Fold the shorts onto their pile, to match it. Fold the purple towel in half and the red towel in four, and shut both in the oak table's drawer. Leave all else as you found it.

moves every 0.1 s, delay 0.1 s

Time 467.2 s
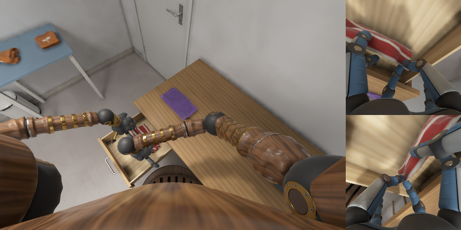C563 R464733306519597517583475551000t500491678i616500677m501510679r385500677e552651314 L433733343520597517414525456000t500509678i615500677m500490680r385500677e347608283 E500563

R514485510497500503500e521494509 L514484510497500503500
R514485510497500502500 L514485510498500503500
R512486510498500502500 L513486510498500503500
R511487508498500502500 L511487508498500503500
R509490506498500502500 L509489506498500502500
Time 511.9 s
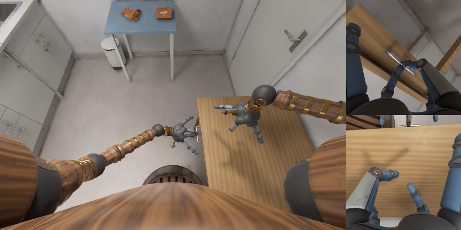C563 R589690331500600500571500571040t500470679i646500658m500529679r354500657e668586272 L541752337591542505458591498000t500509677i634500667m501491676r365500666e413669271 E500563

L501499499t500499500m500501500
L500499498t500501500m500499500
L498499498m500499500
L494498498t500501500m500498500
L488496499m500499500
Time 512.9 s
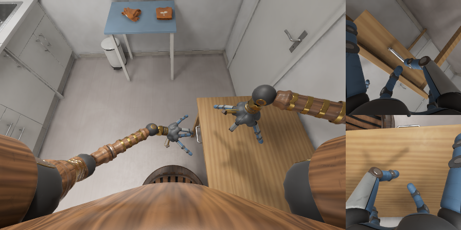C563 R589690331499600500571500571040t500470679i646500658m500529679r354500657e668586272 L529748337590544505456590498014t500517678i641500661m500483678r359500661e401666270 E500563

L459482500499501506500t500503501m500496501r498500498e458475512
L460480501500501506500t500507500i502500499m500492500r499500499e459472513
L462479501500501506500t500503500m500497500
L465480501499501506500t500507500m500492500
L468481501499500506500t500511500m500489500
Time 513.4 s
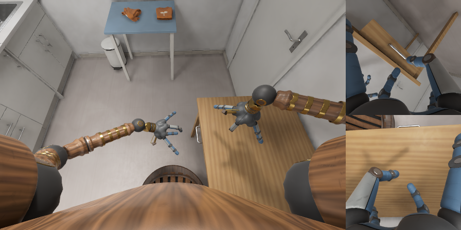C563 R589690331499600500571500571040t500470679i646500658m500529679r354500657e668586271 L508738337584554505446584497033t500526679i646500657m500473678r354500657e377651276 E500563

L474484501500500505500t500512500m500488500
L480487501500501504500
L487491500
L493494500500500501500
L497497500
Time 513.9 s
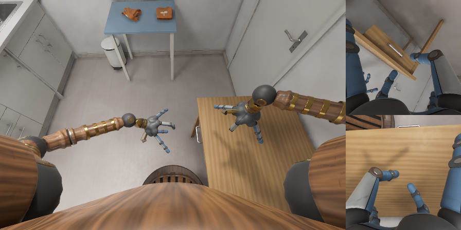C563 R589690331500600500571500571040t500470679i646500658m500529679r354500657e668586271 L495731338579561504439579497058t500539679i646500658m500461678r354500657e365638280 E500563

hold
L500499499
hold
E498500
E486498
E462494
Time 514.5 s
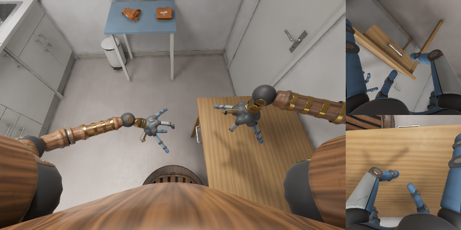C563 R589690331500600500571500571040t500470679i646500658m500529679r354500657e668586272 L494730338579562504438579497059t500539679i646500658m500460679r354500657e365638280 E500563

E431488
E401483
E375479
E356476
E345474
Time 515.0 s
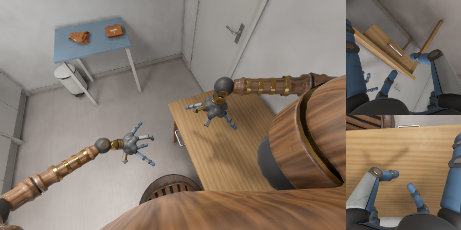C560 R546691355500600500539500592040t500470679i646500658m500529679r354500657e642587331 L455731327571562534444579474059t500539679i646500658m500460679r354500657e357639224 E478559

E343474
E350475
E365478
E389482
E419487
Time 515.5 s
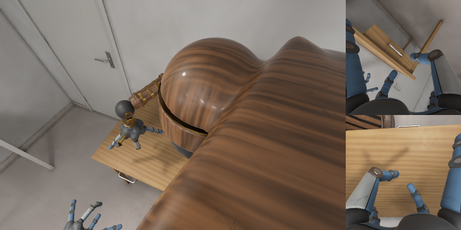C552 R442694347500600500459500591040t500470679i646500658m500529679r354500657e525590400 L401734261524562575481579441059t500539679i646500658m500460679r354500657e410641119 E431551

E453492
hold
hold
hold
hold
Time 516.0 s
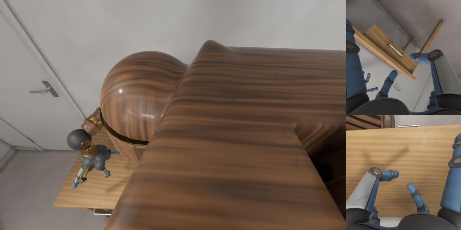C549 R412695325500600500435500576040t500470679i646500658m500529679r354500657e477591399 L397735231502562579499579438059t500539679i646500658m500460679r354500657e445642097 E414549

hold
hold
hold
hold
hold
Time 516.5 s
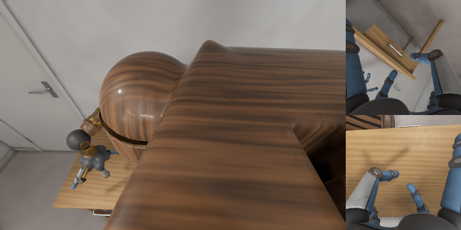C549 R411695325500600500435500576040t500470679i646500658m500529679r354500657e476591399 L397735230502562579499579438059t500539679i646500658m500460679r354500657e445642097 E414549

hold
hold
hold
hold
hold
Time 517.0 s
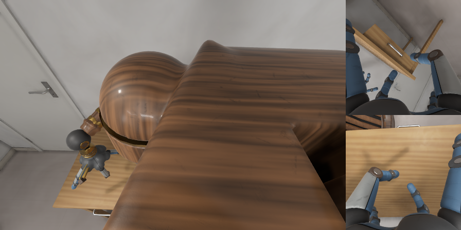C549 R411695325500600500435500576040t500470679i646500658m500529679r354500657e476591399 L397735230502562579499579438059t500539679i646500658m500460679r354500657e445642097 E414549

done
